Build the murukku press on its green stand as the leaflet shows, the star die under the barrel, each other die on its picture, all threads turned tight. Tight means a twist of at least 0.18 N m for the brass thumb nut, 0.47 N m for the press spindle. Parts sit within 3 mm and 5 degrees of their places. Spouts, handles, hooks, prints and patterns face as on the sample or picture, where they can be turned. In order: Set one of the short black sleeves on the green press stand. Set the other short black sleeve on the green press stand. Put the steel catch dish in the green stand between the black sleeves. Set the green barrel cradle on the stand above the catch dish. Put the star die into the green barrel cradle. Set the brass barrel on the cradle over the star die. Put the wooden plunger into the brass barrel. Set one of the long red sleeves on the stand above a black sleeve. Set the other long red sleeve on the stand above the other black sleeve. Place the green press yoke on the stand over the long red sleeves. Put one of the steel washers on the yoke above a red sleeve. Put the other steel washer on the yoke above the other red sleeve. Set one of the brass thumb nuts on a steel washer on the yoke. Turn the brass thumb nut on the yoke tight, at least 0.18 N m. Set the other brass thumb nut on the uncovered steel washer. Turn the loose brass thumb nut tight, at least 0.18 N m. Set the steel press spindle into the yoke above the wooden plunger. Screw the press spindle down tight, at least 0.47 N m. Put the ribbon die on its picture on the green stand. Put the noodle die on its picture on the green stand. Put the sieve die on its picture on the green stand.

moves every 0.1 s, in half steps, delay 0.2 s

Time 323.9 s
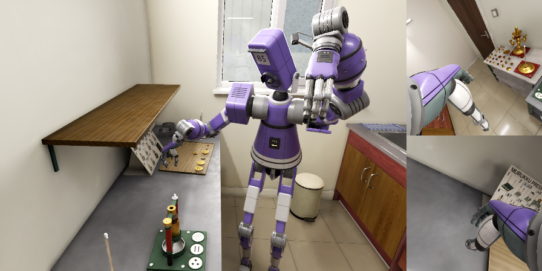C522 R457663544512599490407515533040t515519624i524574625m506575625r490540566e516633600 L567542396500600500539500592096t515512623i521394624m504394625r487393622e619550443

R519522604503522499500e580492539
R525520606503522499500
R529518601503520502500
R535520603504522505500
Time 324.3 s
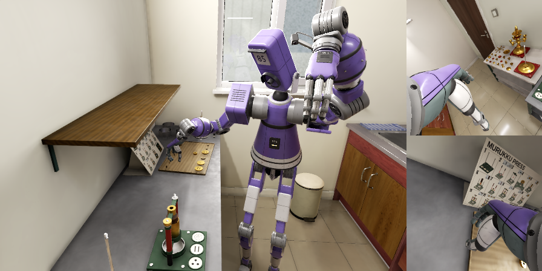C522 R461668568512599490414515548040t515519624i524574625m506575625r490540566e533631609 L567542396500600500539500592096t515512623i521394624m504394625r487393622e619550443

R537518599506522506500
R540520602507522504500e584480515
R541520597507522504500
R541522600507522504500
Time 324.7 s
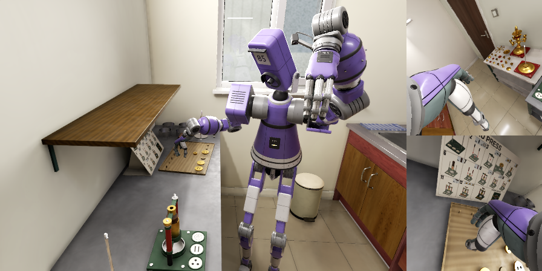C522 R468672590506599492422510562041t515519624i524574625m506575625r490540566e552628613 L567542396500600500539500592096t515512623i521394624m504394625r487393622e619550443

R542522598508522506500
R542522598508522506500e558482496
R542522596507522504500e545460511
R541526593508522503500e533440527
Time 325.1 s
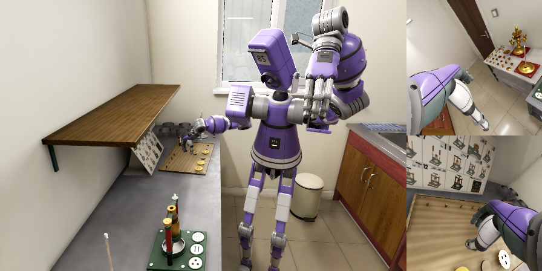C522 R479678615501600497435503576040t515519624i524574625m506575625r490540566e567625612 L567542396500600500539500592096t515512623i521394624m504394625r487393622e619550443

R540526584508520503500e516434530
R528524562505516503500e507452522
R518518541503510502500e500468514
R509512518e501488506
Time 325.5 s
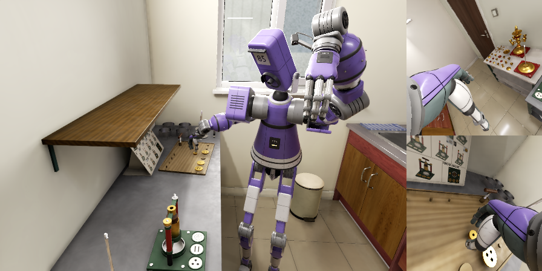C522 R485682630499600501445499584041t515519624i524574625m506575625r490540566e572612618 L567541396500600500539500592096t515512623i521394624m504394625r487393622e619550443

Re500500500
hold
hold
hold
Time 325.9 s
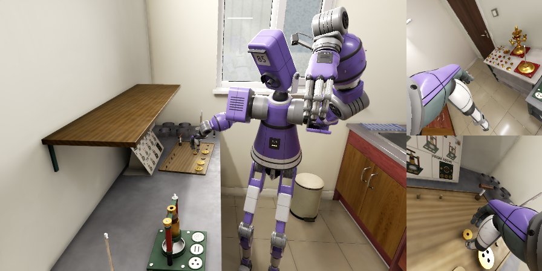C522 R487684632499600501447498585041t515519624i524574625m506575625r490540566e572611618 L567542396500600500539500592096t515512623i521394624m504394625r487393622e618550443

hold
R499510502
R497522501
R498526499
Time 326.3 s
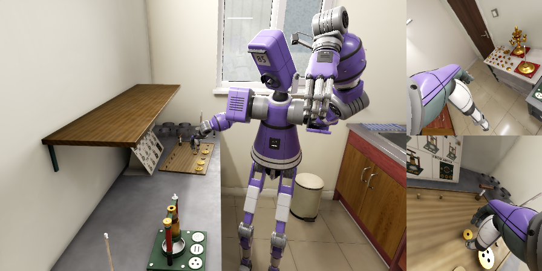C522 R486685633499600502447498585040t515519624i524574625m506575625r490540566e572612618 L567542396500600500539500592096t515512623i521394624m504394625r487393622e618550443

R500526500
R500522500
R500516500
hold
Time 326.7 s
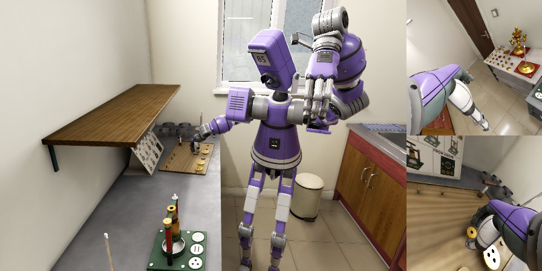C522 R486690633499600501447498585041t515519624i524574625m506575625r490540566e571615617 L567542396500600500539500592096t515512623i521394624m504394625r487393622e618550443

hold
R500500500t500503500i500499500m500497500
Rt500505500i500496500m500495500
Rm500495500
Rt500504500i500496500m500495500
